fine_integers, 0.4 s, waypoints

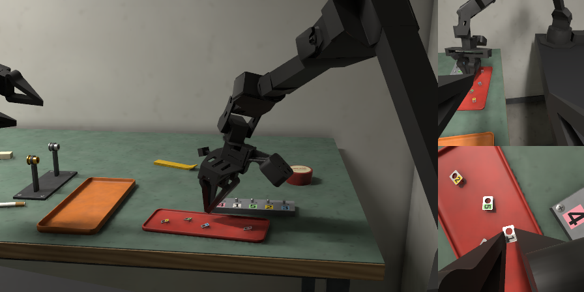R 445 -92 32, 1 31 -95, 99 -12 -3, 9. L 278 160 225, 8 -94 -32, -96 1 -26, 66. Camera -342 -360 384, 92 29 -27, 31 -95 0
44514,-9205,3215,-21737,-19192,-3136,892,27833,15957,22515,13498,-16438,12580,6600

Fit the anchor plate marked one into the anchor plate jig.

48171,-10747,6592,-19611,-19988,-3866,0,27802,15972,22482,13502,-16415,12582,6600
